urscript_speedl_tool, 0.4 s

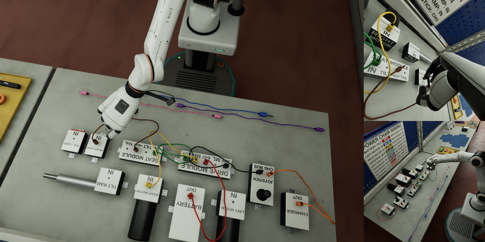R -219 804 306, -26 96 12, -58 -5 -82, 13, tips 25 42 155, 25 91 156, 9 62 105, -14 57 94, -30 55 85. Base. Camera 1790, 1 93 37, 100 -1 0

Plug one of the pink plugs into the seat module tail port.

speedl(in_tool([-0.186, -0.031, 0.103, -0.17, -0.53, -0.31]), a=5)
rq_move(232)
set_thumb([0.000, 0.000, 0.000])
set_index([0.000, 0.000, 0.000])
set_middle([0.000, 0.000, 0.000])
set_ring([0.000, 0.000, 0.000])
set_little([0.000, 0.000, 0.000])
set_base([0.000, 0.000, 0.000])
